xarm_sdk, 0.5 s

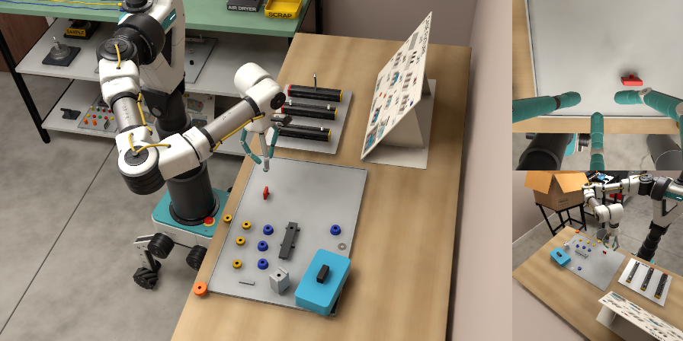R 419 -174 99, -1 1 -100, -37 -93 0, 32, tips 0 -29 199, 25 14 199, -8 4 200. Base. Camera 1021 -1274 1375, -34 60 -72, 91 40 -9
arm.set_servo_cartesian([419.0, -174.3, 98.8, -179.9, 0.8, -21.6])
arm.set_gripper_position(154)
arm.move_thumb(0.0, -28.6, 199.0)
arm.move_index(25.3, 14.1, 199.4)
arm.move_middle(-8.1, 4.0, 199.8)
base.move(0.0, 0.0, 0.0)

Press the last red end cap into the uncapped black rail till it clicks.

arm.set_servo_cartesian([433.3, -228.4, 61.7, -180.2, -0.1, -21.9])
arm.move_thumb(0.0, -28.0, 198.5)
arm.move_index(25.8, 14.6, 199.0)
arm.move_middle(-7.8, 3.9, 199.7)
base.move(0.0, -0.2, 0.0)
